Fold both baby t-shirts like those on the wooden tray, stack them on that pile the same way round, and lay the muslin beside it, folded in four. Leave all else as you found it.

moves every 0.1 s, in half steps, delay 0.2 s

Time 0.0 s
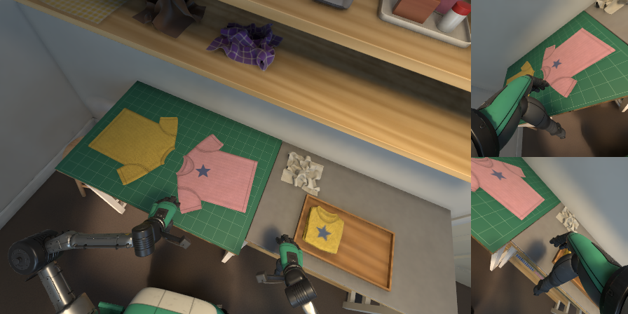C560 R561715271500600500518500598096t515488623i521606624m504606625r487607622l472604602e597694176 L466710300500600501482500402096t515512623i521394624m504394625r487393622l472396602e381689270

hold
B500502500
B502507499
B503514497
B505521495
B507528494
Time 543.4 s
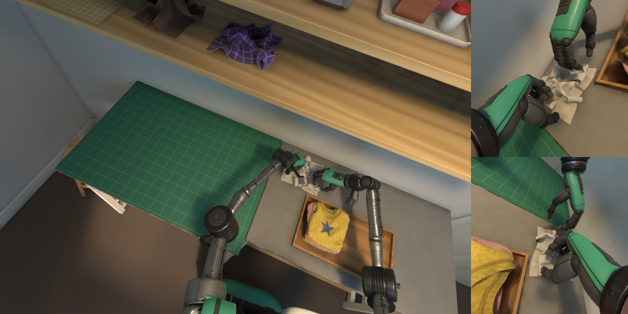C560 R620731347496600503422495562030t515525624i521570625m504571626r488571622l473573609e637696251 L591733364505600502415505447037t515479625i521428626m504427625r488427621l473424609e510688291

R498498499
hold
hold
hold
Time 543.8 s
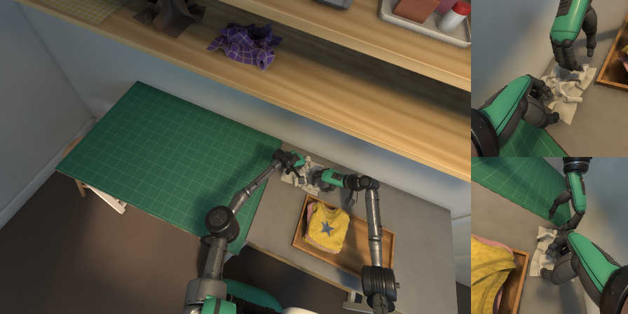C560 R620732347496600503422495562032t515524624i521570625m504571626r488571622l473573609e636696251 L591733365505600503415505447037t515479625i521428626m504428625r488427621l473424609e510688291

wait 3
R497506501500496500500 L498506499
R496512502498494499500 L498514499499500502500
R494518506498492499500 L500520500
R494520506498490499500 L500522500
R492524505498490499500 L500526500501500503500
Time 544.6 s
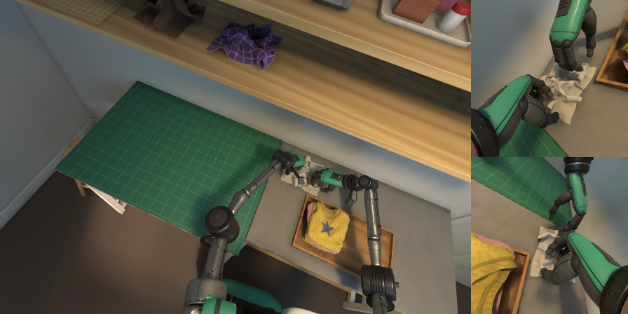C560 R620733347496600503420495560032t515524624i521570625m504571626r488571622l473573609e635695252 L591734364504600502415505447037t515479625i521428626m504428625r488427621l473424609e510688291

R495526504499492497500 L500528500
R497528501499494497500 L501528498
R498526499501494498500 L498528499499500502500
R500524500 L498526499
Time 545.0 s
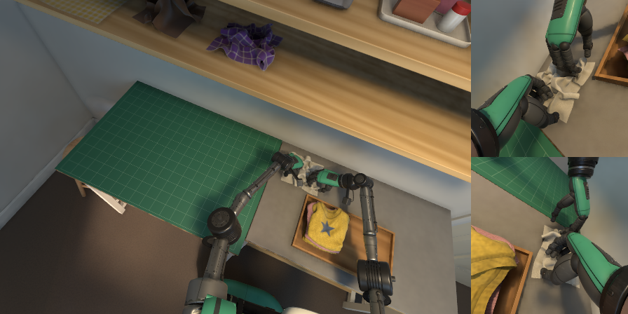C560 R619739348497600501416497555032t515524624i521570625m504571626r488571622l473573609e630691255 L591740365503600502415503447037t515479625i521428626m504428625r488427621l473425609e512690290

R500524500498498499500 L500524500499500502500
R498520499498498499500 L500520500
R498516499 L500516500
hold
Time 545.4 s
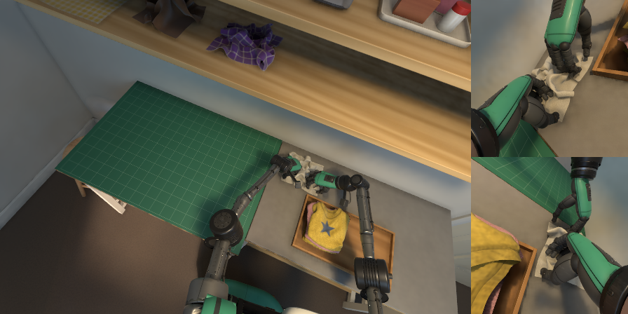C560 R619744348498600501415498552032t515524624i521570625m504571626r488571622l473573609e627689257 L590746364502600501415502447037t515479625i521428626m504428625r488427621l473425609e514692289

R500502500
hold
hold
hold
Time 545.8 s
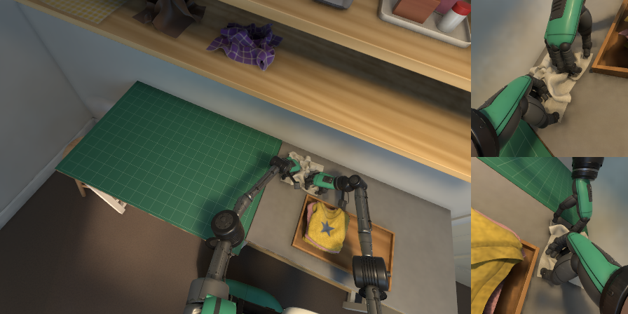C560 R619746348498600501414498552032t515524624i521570625m504571626r488571622l473573609e626688258 L590748364502600501415502447037t515479625i521428626m504428625r488427621l473425609e515692289

hold
R500502500 L498502499
R500504500 L500504500
R500506500 L500504500
R500506500 L501504498
L500506500
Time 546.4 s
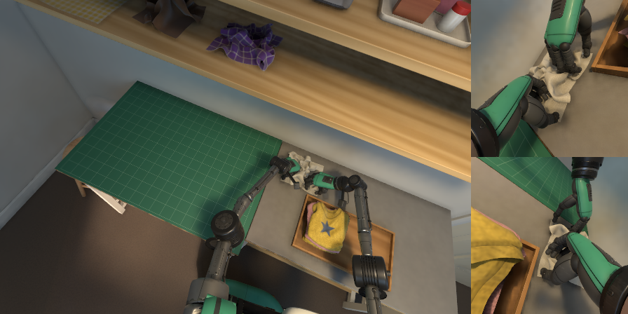C560 R619747348498600501415498552032t515524624i521570625m504570625r488571622l473573609e625687258 L590748364501600501415502447037t515479625i521428626m504428625r488427621l473425609e515692289

L500506500
R501508498 L502504501
Rt501500500 L500506500
Rm500501500
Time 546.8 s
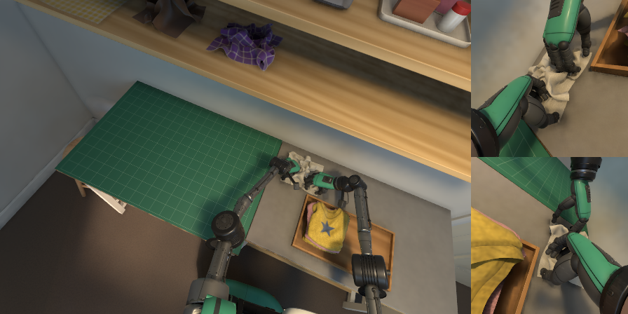C560 R618747348498600501415498552032t515523624i521570625m504570625r488571622l473573609e624686259 L590749364502600501415502447037t515479625i521428626m504428625r488427621l473425609e515693289

Rt501502500i500499500m500499500r500498500l500498500 Lt500497500i500502500m500502500r500502500l500502500
Rt501508499i500497500m500498500r500495500l500494500 L497506501t501493499i500504499r500506500l500507500
R504506498t502517496i500492498m500495499r500495500 Lt502485497i500508498m500504499r500506500
R504508498t503526492i500488497m500493498r500496500 L496506499t502476493i500512497m500506498r500505500l500505500
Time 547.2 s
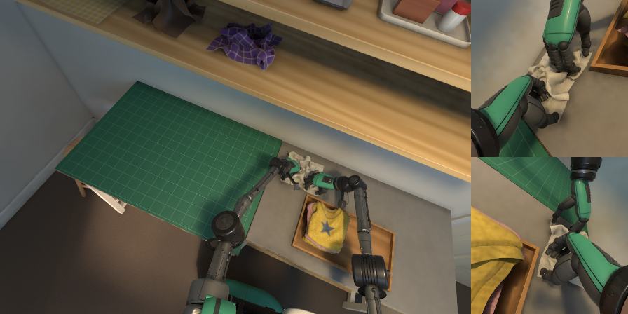C560 R618747348498600501414498552031t515523624i521570625m504570625r488570622l473572609e624686259 L590749364501600501415502447036t514479625i521429626m504428625r488428621l473426609e515693289

R504508498t502521493i500489497m500493498r500497500l500497500 L497506498t502475492i500512497m500506498r500503500l500503500
R505506496m500494499r500497500l500497500 Lt501484495i500509498m500506499r500503500l500503500
R506504494t500505499i500496499m500495500r500497500l500496500 L495502497t500496500r500504500l500504500
R506506494i500496500m500495500r500496500l500496500 L495502497t498518507i500493503m500498502r500499500l500499500
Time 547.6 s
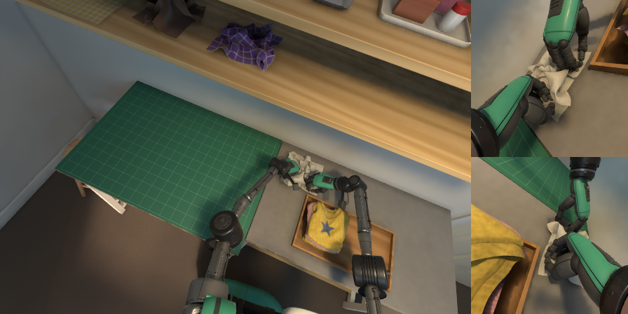C560 R619747348498600501414498552000t517547618i521558622m504564623r488564622l473567609e625687258 L590750364502600501415502447003t517455618i521441623m504434623r488434621l473432609e514694289

R505506496t500503499i499495499m500495499 L495504497t499513505i500494502m500498501r500501500l500501500
R508508495t500504499i499494499m500495499r500496500l499497500 L497506498t500500501i500501500m500501500r500503500l500503500
Rm500495499r500497500l499497500 L497506498499500502500t502484494i500508498m500505499
R507508497t501505499i500494498r500497500 L497506498t502481493i500510497m500506499
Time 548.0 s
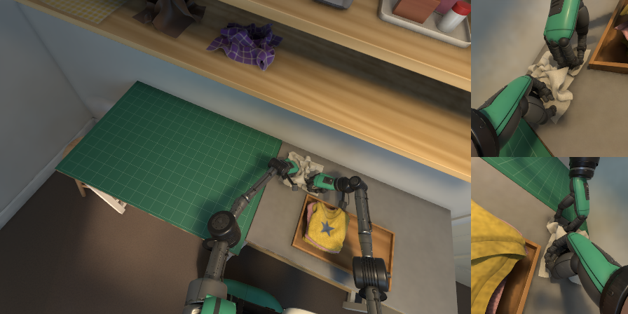C560 R619747348498600501414498552000t517549618i521557623m504560623r488560622l473562609e626689257 L589750363502600502415502447014t515464622i521438624m504434624r488436622l473434609e512694289

R508508495t501505499i500492498m501496500r500497500l500497500 L495506497i500508498m500506499r500502500
R508508495t501506498 L495506497i499506498r500502500l500501500
R508508495t501507498i500490497m500497500r500498500l500497500 L495506497i499508498m500504500r500503500l500502500
R509510494t501507497i499489496m500496499r500498500 L495506497t501495498m500503499l500502500
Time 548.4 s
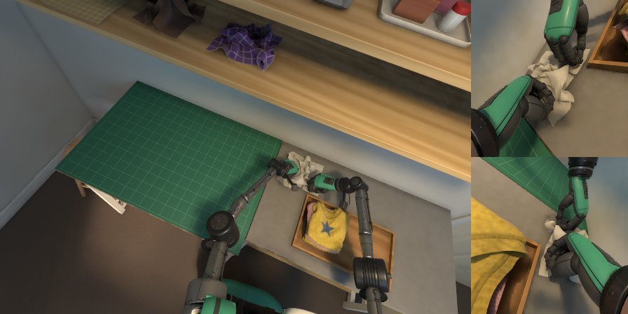C560 R620747347498600501414497552000t516550618i521558624m504556623r488557622l472559609e627689257 L588750363502600502415502447000t516449618i521442623m504439623r488439622l473437609e511695289

R509510494t501507497r500498500l500498500 L495506497t499515507i500497502m500498502r500502500
Rt501507497i499487496m500496499r500498500l500498500 L495508497t499512507i500496501m500501502r500505500l500505500
R508510495 Lt500509506r500505500
Rt502508497r500498500 Lt500500502m500504501r500505500l500505500
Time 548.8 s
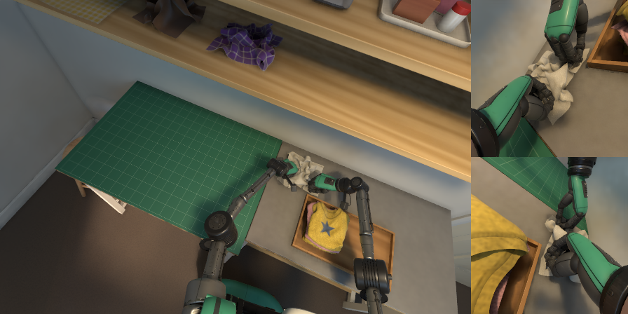C560 R620747347498600501414497552000t516551619i520559625m504555623r488554622l472556609e628691256 L588749363502600502415502447000t515454621i521440625m504441624r487442622l473440609e510695289

Rt502509496i499486495m500497499l500499500 L498508499t500496500m501500500r500506500l500505500
Rm500496499r500498500l500498500 Lt500495500m500499500r500505500l500505500
Lt500495500r500505500l500505500
Rt499491505i501501500m500499502r500495500l500495500 L499508502r500501500
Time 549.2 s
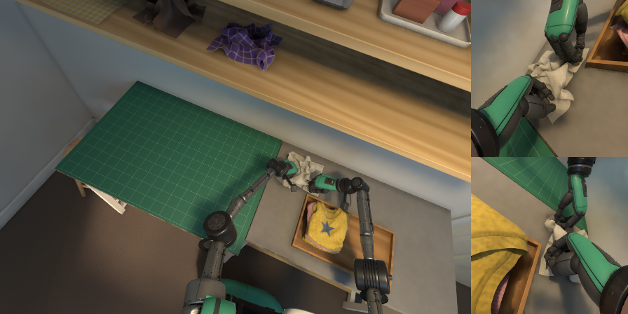C560 R621747347497600501414497552000t516552619i520558625m504553623r488552622l472555609e628691256 L587749362501600502415502447004t515458625i521438625m504441625r487449622l473446609e509695289

R502502501500500500500m500498502 L502502501t501491496i500505499m500504499r500494500l500495500
Ri501500500m500497501 Lt502480492i500512497m501508498r500495500l500495500
R502504501t499497503m500496501 Lt503475488i500515495m501510497l500496500
Rt499500501i499500500m500496500
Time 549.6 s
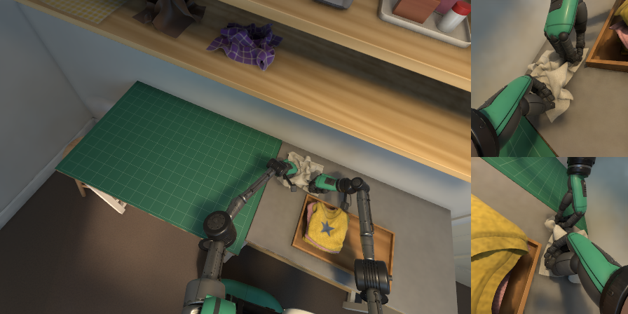C560 R621747347497600502414497552000t516546622i521559625m504551625r488548622l472550609e629691256 L587749362501600501415502447000t515451624i521440625m504442625r487449622l473447609e509695289

Rt499501501i500501500
Rt500503499i500497499 Lr500499500
Rt501512495i500492498m501496498
Rt502521489i499487495m501493496
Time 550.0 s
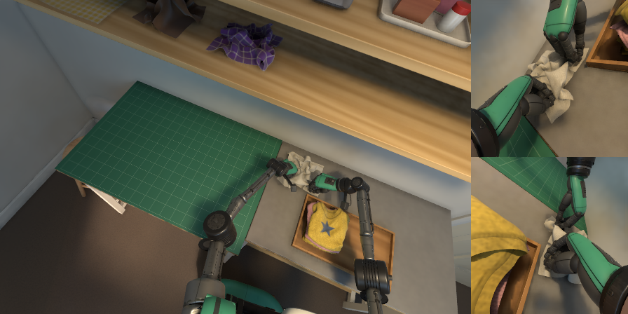C560 R620747347497600502414497552000t516546624i521559625m503548626r488547622l472549609e629691256 L587749362501600501415502447000t515448622i522441625m504445625r487448622l473445609e509695289

R503504499t502522489i499487496 L502498501
R501498498503502499500i499487495 L502494501501500498500
R499492497t502514493i500489496m501497498r500502500l500502500 L500490500
R499490497506504499500t501503498i500491498m501501500r500503500l500503500 L498488499
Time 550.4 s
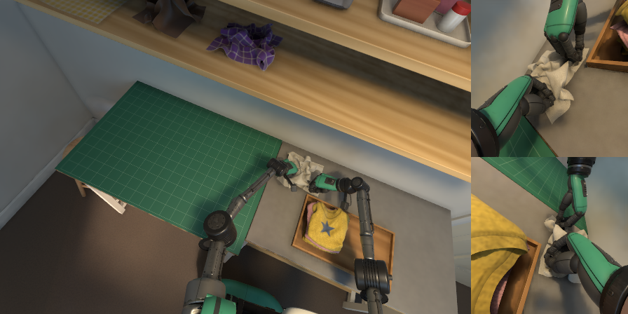C560 R621747347498600502415497552000t516550622i521558625m504546624r488547622l472549609e629691256 L587749362501600501415502447000t515448622i522441625m504445625r488448621l473445609e509695289

R498486499507504500500t500488502i500499500m500509501r500506499l500509500 L501484498501500498500
R499486497507504500500t499486502i499500500m500509501r500505500 L500482500
R497486498507504500500t499487502i499501500m500512502r500508500l499507500 L498482499499500497500
R497486498508506498500i500502500m500506501r500504500l500503500 L498482499
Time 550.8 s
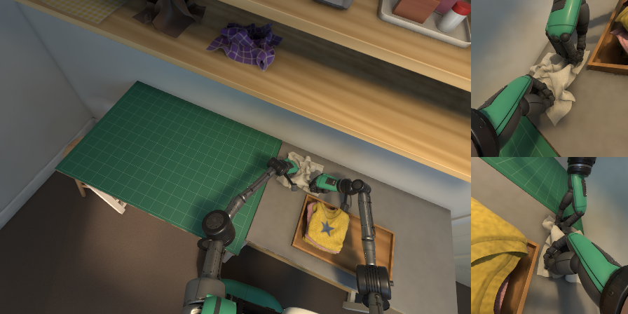C560 R621745347498600506416495554000t516545623i521557626m504549624r488551621l472555609e633697252 L587746362502600502415503447000t515448622i522441625m504445625r487447621l473445609e508695290

R497486498507506500500t500495500i500504500m500506500r500508500l500505500 L498484499501500498500
R499486497506504499500t500497500m500503500r500504500 L500484500t503485491i498512496
R499488497506502499500t500495500i500505500m500506500r500507500l500506500 L501488498501500498500t501493495i499507498m500503499
R499492497506502499500t500491500i500509500m500510500r500510500l500509500 L501490498t500502499i499502500m499501500
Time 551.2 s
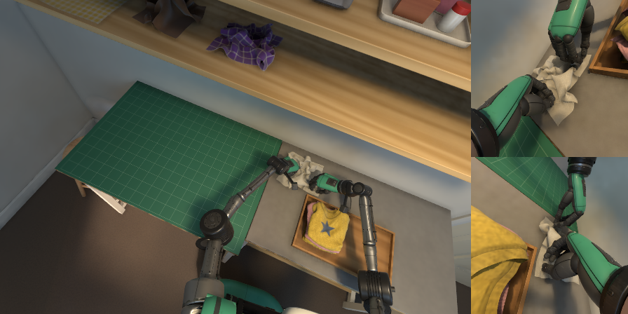C560 R620741347499599512418493557010t515534624i521560626m504559625r488559621l472561609e636702248 L587743362504600503415504447000t515448622i522441625m504445625r487447621l473445609e506694290

R500494500l500508500 L498494499t500505500i500500501m499499500
Ri500505500m500505500 Li500499500
L500498500
R498500499t500499500 Lt501495498i500503498m501502499
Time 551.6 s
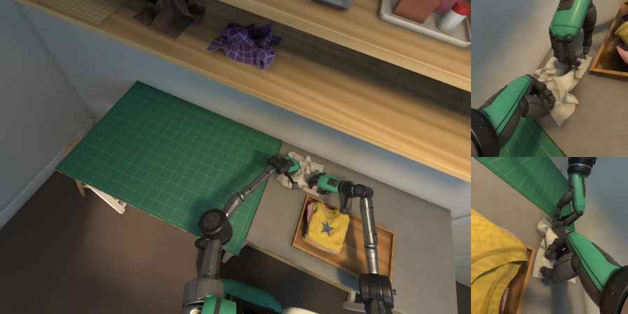C560 R620740347500599514419492557028t515526624i521569626m504569625r488569622l472571609e638704246 L587741362504600503415505447000t515452622i521441626m503445625r487447621l473445609e505694290

Lt502485494i499509497m501504498
Rt500499500i500501500m500501500l500501500 Lt500510503i500501501m500498501r500497500l500499500
R500498500499504502500t500498500i500502500m500502500r500501500l500502500 L500498500501498498500t499516503i500498501m500495501r500493500l500494500
R501498503499508502500t500499500i500501500m500501500l500501500 L501498503501496498500t500513503i500501501m500498501r500496500l500496500
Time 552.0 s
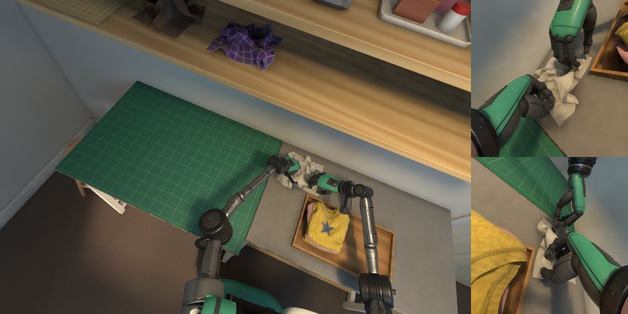C560 R620740347500599514419492557029t515525624i521569626m504569625r488570622l472572609e638704246 L587741362504600503415505447000t515450621i521442625m504445624r487447621l473445609e505694290

R501498503499510502500t500497500i500503500m500503500r500503500l500503500 L499498504501494498500t500511501i500495500m500495500r500493500l500493500
R501496503498512503500t500499500i500501500m500501500r500501500l500501500 L499496504501492498500t500502500i499500500m500499500r500499500l500498500
R502496504498514503500t500496500i500504500m500504500r500504500l500504500 L499496504501492498500t500506500i500495499m500494500r500494500l500493500
R501496506498514503500t500499500i500501500m500501500r500501500l500501500 L498496506500492500500t500502500i500498500m500498500r500498500l500498500
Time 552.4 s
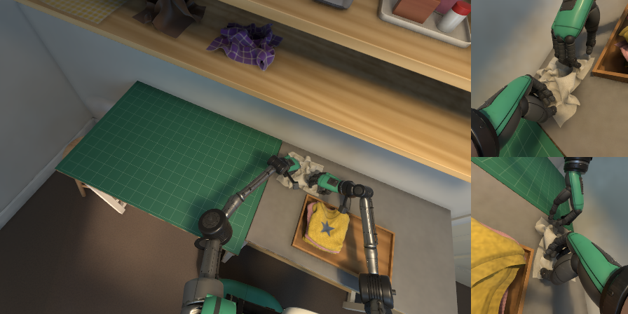C560 R620740347500599513422491562034t515523624i521572626m504572625r488572622l472574609e638704245 L587741363505600504417507444011t515466624i521440626m504441625r487440621l473439609e505694290

R499496504496514502500t500495500i500504500m500504500r500505500l500505500 L500496507500490500500t500506500i500494500m500494500r500494500l500494500
R499496504498516503500t500499500i500501500m500501500r500501500l500501500 L500496507501490498500t500502500i500497500m500497500r500497500l500498500
R501496506498516503500t500495500i500504500m500504500r500504500l500504500 L501498506501490498500t500506500i500495500m500494500r500494500l500494500
R502496504497516505500t500499500i500501500m500501500r499500500l500501500 L498498506501490498500t500502500i500498500m500498500r500498500l500499500
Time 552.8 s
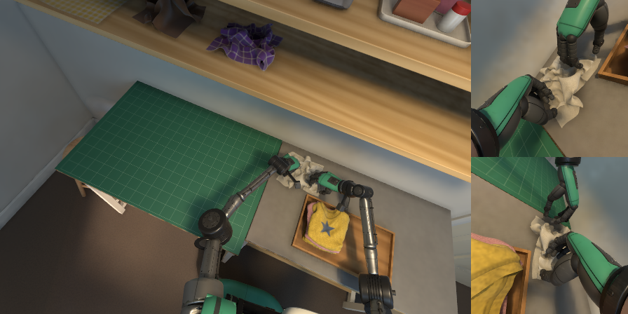C560 R620739348498599511429491570040t515519624i521575626m504575625r488576622l472578609e638704245 L587740364506600504421507439020t515471624i521435626m504436625r487435621l473434609e505694290

R501496506497516505500t500496500i500504500m500504500r500504500l500504500 L501498506501492498500t500506500i500495500m500495500r500495500l500494500
R501498506498516503500 L499498504501492498500t500501500i500498500m500498500r500498500l500499500
R501498506499516502500 L501498503500492500500t500506500i500495500m500495500r500494500l500494500
R499498504501514503500 L499500504500492500500t500510500i500491500m500491500r500491500l500490500
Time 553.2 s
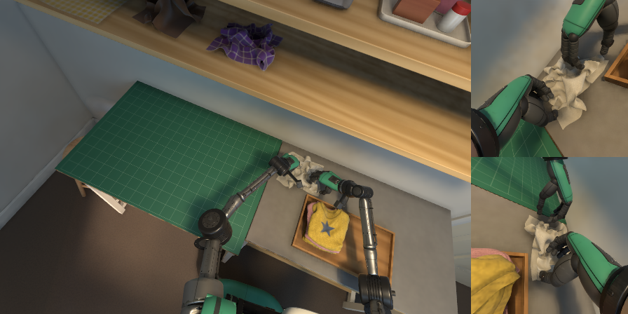C560 R621738349496599509438490578046t515516624i521578626m504578625r487578622l472581609e638705245 L588740366507600505425509434029t515475624i521431625m504431625r487431621l473429609e505694290

R501498503501514503500 Li500491500m500491500r500491500
R502500504499514502500 L499500502500496500500
R502500504499512502500 L499502502500496500500
R499498504499512502500 L499506502500496500500
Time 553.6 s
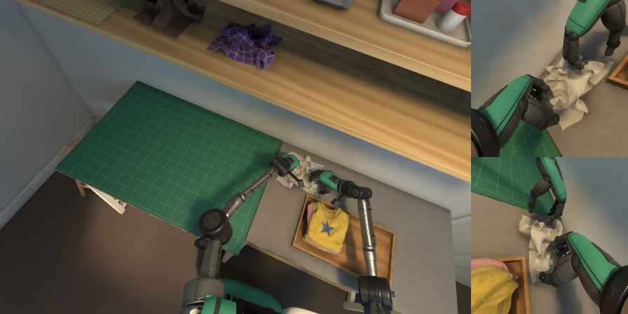C560 R621738350495599510448489584049t515515624i521579626m504579625r488580622l472582609e638706244 L588740367507600506428509431048t514484624i521422626m504422625r487421621l473419610e505694290

R501500503500512500500 L500510500500496500500
R501502503500510500500 L500514500
R501508503500508500500 L500516500
R501516503500506500500 L500518500500498500500
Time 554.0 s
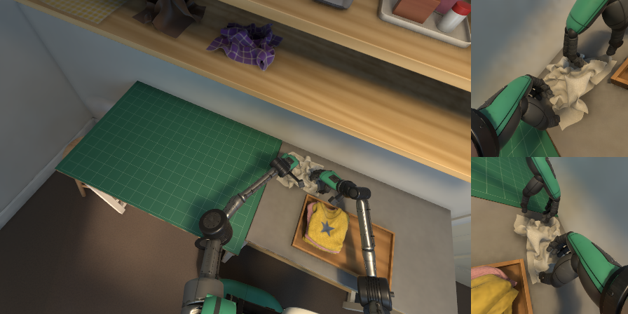C560 R621738351495599509455490589049t515515624i521579626m504579625r488580622l472582609e638707244 L587741367507600506431509428050t514485624i521421625m504421625r487420621l473418609e505694290

R499522502500506500500 L500518500
R499526502500506500500 L500516500
R500524500500504500500 L500514500
R500522500500504500500 L500512500
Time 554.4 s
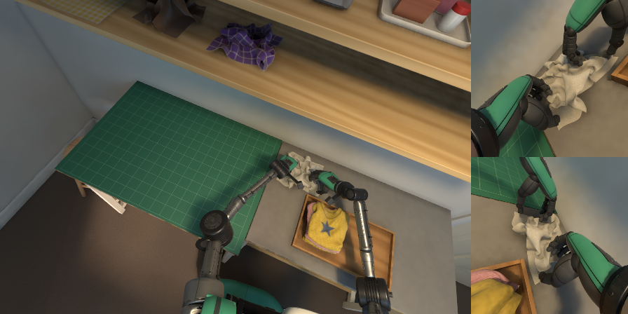C560 R621742352495599509460490591049t515515624i521579626m504579625r488580622l472582609e637708243 L587745367506600506431509428050t514485624i521421625m504421625r487420621l473418609e506696289

R499512502 L500508500
R500506500
R500500500
hold
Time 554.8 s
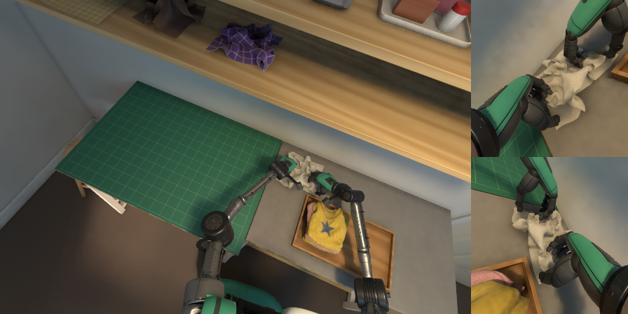C560 R621746352496599509462490592049t515515624i521579626m504579625r488580622l472582609e636710243 L587747367506600506431509428050t514485624i521421625m504421625r487420621l473418609e507696289

hold
R500502500498500499500 L504504498499502502500
R500504500497500498500 L509506494497508505500
R500506500497500498500 L510506495497508505500
R500508500 L507504497
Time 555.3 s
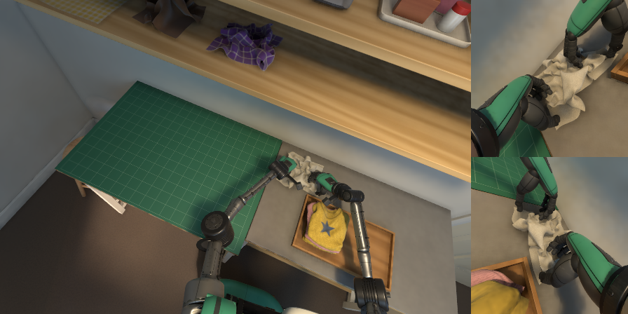C560 R621746352496600509462490592049t515515624i521579626m504579625r488580622l472582609e636709243 L588748367506600506431508428050t514485624i521421625m504421625r487420621l473418609e507696289

R500508500 L501506498
Rt501499501
hold
Lm500498501
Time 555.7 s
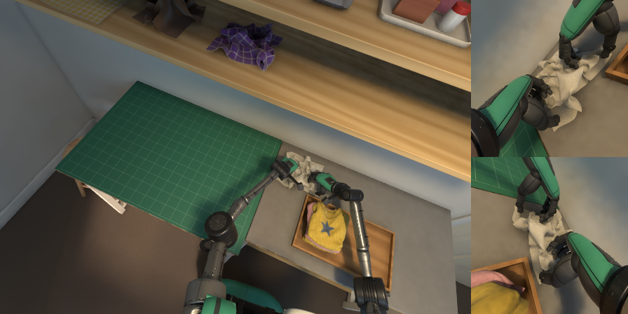C560 R621746352497600508462492592049t514515624i521580626m504579625r488580622l472582609e636709244 L589748366504600504428506431050t514485624i521421625m504421625r487420621l473418609e510696289

Rt502499500
Rt501500500i500499500m500499500r500499500l500499500 L499506502t501498500i500501500m500499501r500501500
Rt501505500i500497500r500494500l500494500 Lt501496500i500502500m500500501r500506500l500505500
R501508498t501512498i500493499m500497499 L496504502t500499500i500501500r500503500l500503500
R502508497t502522496i500489498m500494499r500495500l500495500 L497504501t500497500i500502500r500504500l500504500
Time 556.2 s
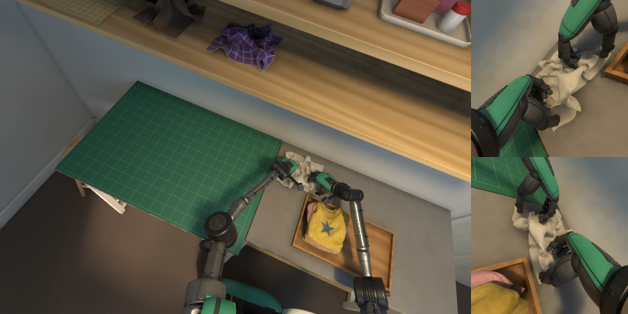C560 R621746352497600507462492592049t514515624i521579626m504579625r488580622l472581609e636709244 L589749366504600504428506431048t515485624i521421625m504422625r487421621l473418609e510696289

R502508497t503527494i499487498m500492499r500497500l500497500 L497504501t500487498i500507499m500504499r500504500l500504500
R501506498t502522494i499489498m500492499r500496500l500496500 L496504499503500499500t501478495i500512498m500506498
R501502498502500501500t501511497i500492499m500493499r500494500l500494500 L497504498t502473494i499513498m500508498r500503500l500504500
R502502497t500501501i500496500m500494500r500493500l500493500 L498502496t502480495i499511498m500508499r500504500l500505500
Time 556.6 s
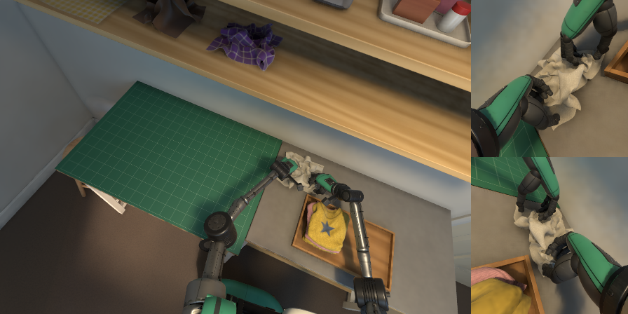C560 R621747351497600507462492592018t517537620i521567624m504572624r488573622l473575609e636709243 L588749366504600504428506431039t515479624i521426625m504425625r487427621l473424609e509696289

R503504495t499494503i500500501m500497500r500494500l500494500 L499502497t501490498i500508499m500507500r500506500l500506500
R502506497t499493503i500501501m500498501r500494500l500495500 L498502499t498517505i501495502m500500502r500504500l500503500
R502508497t499494503l500496500 L498504499t498518506i501494503r500501500
R501508496500500500500t499494502r500498500l500498500 L497506498501500498500m500499501
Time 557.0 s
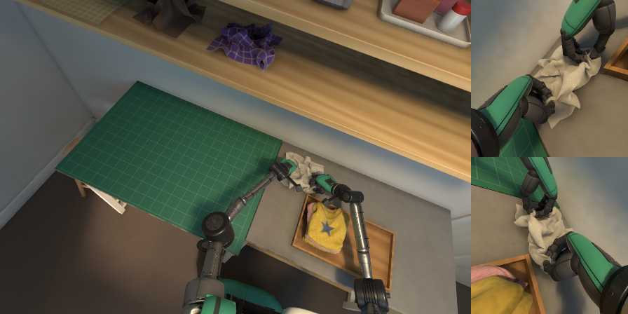C560 R622747351497600508462491592010t516539621i520563624m504566624r488566622l472567609e637710242 L588750365504600505428507431005t517456619i521439623m504434624r487432621l473430609e507697289

R503508495t499489503i500503501r500502500l500503500 Lt499506502i500500501r500501500l500501500
R503508495500500500500t499492503i500502501r500499500l500499500 L495508497t500501501i500504499m500501500r500505500l500505500
R503510495t500497502i500499500r500498500 L495508497t500494499i499508498m500503499r500506500l500506500
R503510495t500505499i500494498m500497499 L495508497500500500500t501486495i499512496m500506498r500505500
